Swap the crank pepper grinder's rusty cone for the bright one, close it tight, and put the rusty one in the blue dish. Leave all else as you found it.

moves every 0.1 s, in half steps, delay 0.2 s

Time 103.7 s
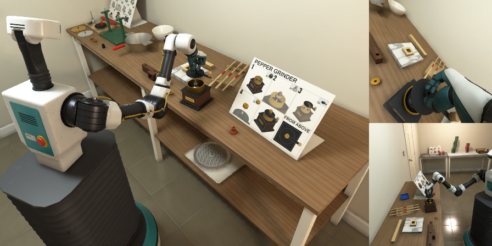C541 R500679560500600501546500589014t515532624i525562626m506561625r489543556l478542551e452683493

R494522499497500490500
R496520498499500490500
R498516498499500494500
R496512498
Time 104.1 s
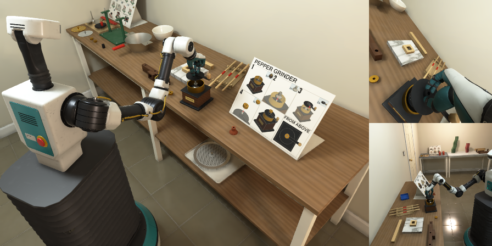C541 R500683560504600499546499589014t516532624i524562626m506561625r489543556l478542551e450686493

R498504500
R498502500
R498502498t501521493
R496502498
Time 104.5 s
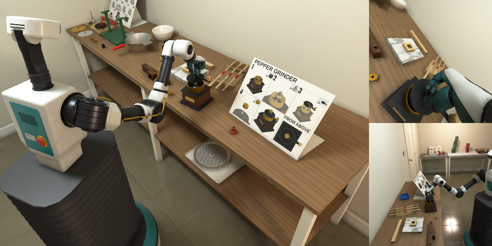C541 R500686560506600499546498589014t516532624i524562626m506561625r489543556l478542551e448688492

hold
hold
hold
R498510498
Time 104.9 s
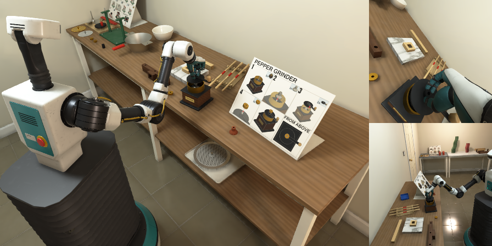C541 R500687560506600499546498589014t515531624i524562626m506561625r489543556l478542551e448689491

R498524498
R498530498
R498522498
R496516498
R496508498
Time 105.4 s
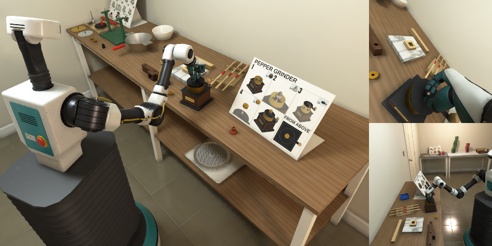C541 R500691560506600499546498589014t515531624i524562626m506561625r489543556l478542551e447692490

hold
hold
R498500500t501511497i499493498m500496498
R498498500t501500500i500499500m500499500
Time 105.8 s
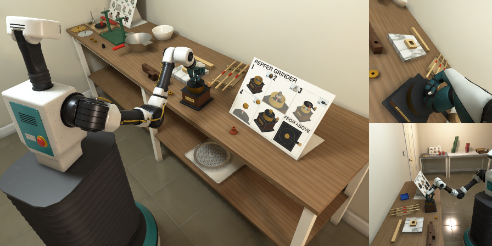C541 R500694560506600499546498589014t515531624i524561626m506561625r489543556l478542551e447693489

Rt500498500i500502500m500502500
R498494498t500496500i500504500m500504500
R496480498t500491500i500512500m500511500r500499502l500499501
R498464498t500486500i500517499m500515500r501496504l501498505
R498454498t500491500i499510499m500510500r500499505l501499504
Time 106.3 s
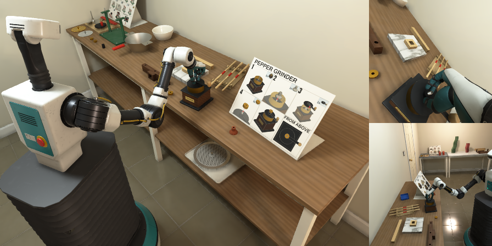C541 R500694560506600499546498589019t515528625i524563626m506563625r489543556l478542551e447693489

R496452498r500499503l501498504
R490448503i500499500r500501504l500499504
R477448510t500501500l500499504
R450460525500498502500t500501500r500501503
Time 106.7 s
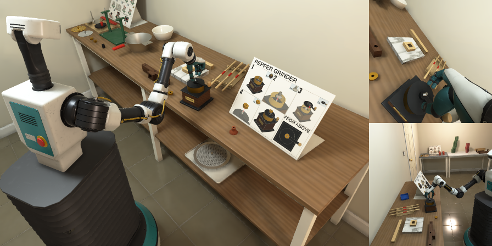C541 R500687560506600499546498589045t515517625i524577625m506576625r490541561l478540555e448689491

R426476540500494504500r500500502
R410488547500492504500l501500501
R407494550500492504500r500499501
R405498550500492504500r500499501
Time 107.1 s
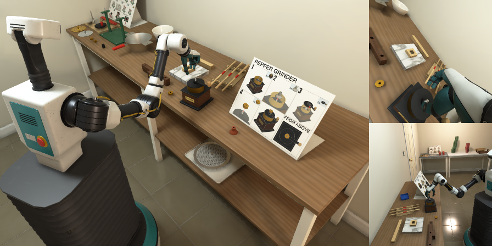C541 R491680565505600499544499590043t515518625i524577625m506576625r490541564l478539559e443684498

R407506550500492504500
R416530543500492504500
R433556535500494504500
R460582520
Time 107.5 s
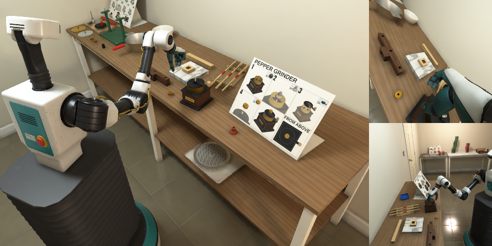C541 R472680575502600500539500592043t515518625i524577625m506576625r490540566l479539560e429683504

R481594508
R494602501
R498596498
R498580498
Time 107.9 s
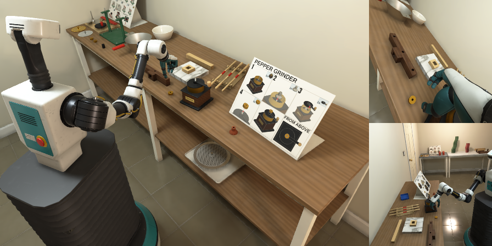C541 R463695580500600499536501593043t515518625i524577625m506576625r490540566l479539560e420690501

R498560498
R498534498
R498512498
hold
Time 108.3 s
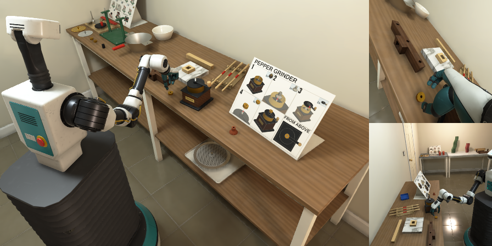C541 R463713580500600500536500593043t515518625i524577625m506576625r490540566l479539560e418698496

hold
R498514498
R498532498
R498540498
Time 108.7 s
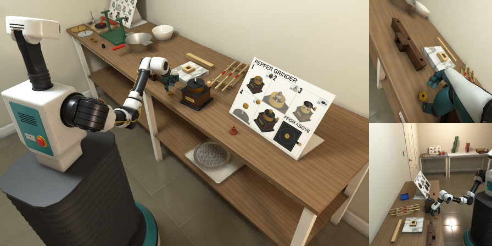C541 R463715580500600500537500593043t515518625i524577625m506576625r490540566l479539560e418698495

R498532498
R498524498
R498514498
R498504500
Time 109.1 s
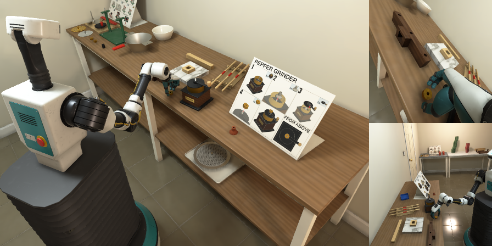C541 R463723579500600500537500593043t515518625i524577625m506576625r490540566l479539560e417701493

hold
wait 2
Rt500506500i500495500m500495500
hold
Rt500505500i500495500m500495500
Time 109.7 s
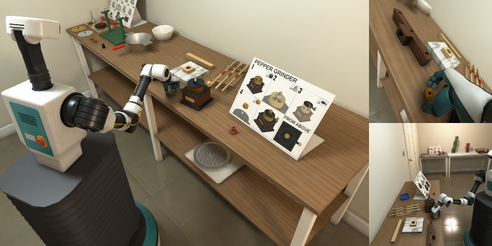C541 R463725580500600500537500593043t515518625i524577625m506576625r490540566l479539560e417702492

Rt500505500i500495500m500495500
Rt500505500i500495500m500495500
Rt500505500i500495500m500495500
Rt500505500i500495500m500495500
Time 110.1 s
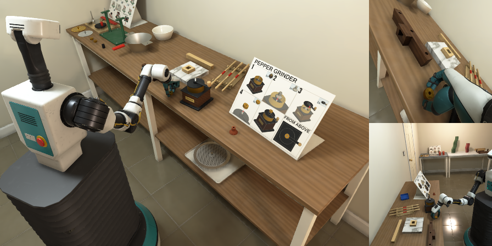C541 R463724580500600500537500593030t515524625i524570625m506570625r490540566l479539560e417702492

Rt500500499i500495500m500501500
Rt500505498i499499499m500498499
Rt501512497i499497499m500495498r500500498l500501498
Rt501515497i499496499m500494498r500500497l501500497
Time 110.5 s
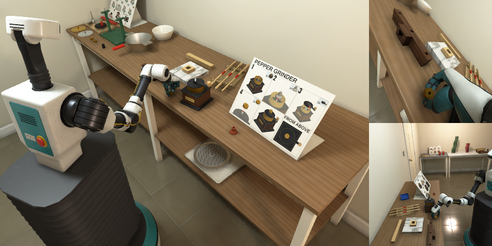C541 R463724580500600500537500593024t515526625i524565626m506566626r490540566l479539560e417702492

Rt501513497i499494499r500500497l501500497
R498482498r500500497l501500497
R498458498t501511497i499494498m499493498r500500497
R498430500r500500497l500500498
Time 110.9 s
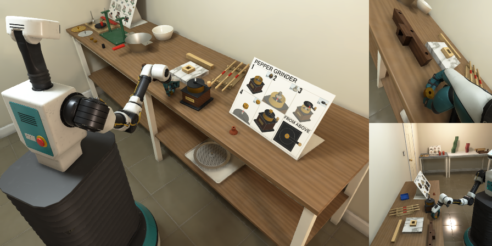C541 R463724580500600500537500593022t515529624i524566626m507566625r490540563l479539557e417702492

R498412500r500500497l500500498
R498404498
R498402498t501514496r500501498l500501498
R498400498t501515496i499493498m500493497
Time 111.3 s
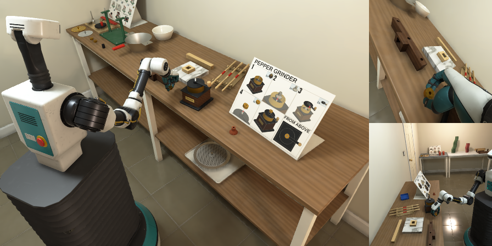C541 R463715580500600500537500593022t515529624i524565625m506566625r490540560l479539554e418698496

R502398498t501517495m500492497r500501498
R511400493500498500500r499501499l500501499
R526410483500496500500r499501499
R542430474500488500500r499501499l500501499
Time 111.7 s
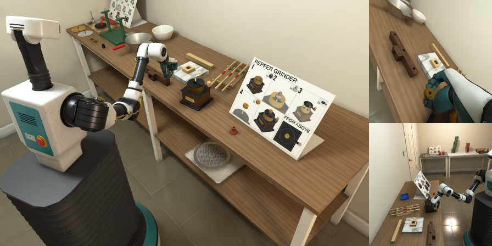C541 R463696579500600500537500593021t515529624i524565625m506566625r490541558l479540552e420689502

R553452469500474500500
R559472466500464500500t501511497i499495499m500494498r500501499
R561484464500462500500t501512497
R561492464500462500500t501514496i499494498m500493497
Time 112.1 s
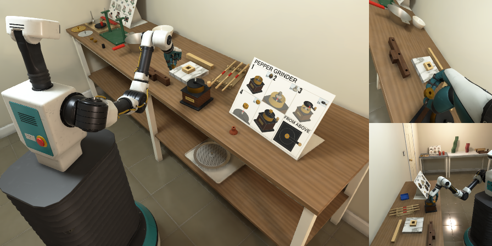C541 R471679575500600500528500596021t515529624i524565625m506566625r490542556l478541551e431682503

R561494464500460500500t501516496i499492498m500492497
R561494464500460500500t501516495m500491496
R563496464500460502500
R561496466502462502500
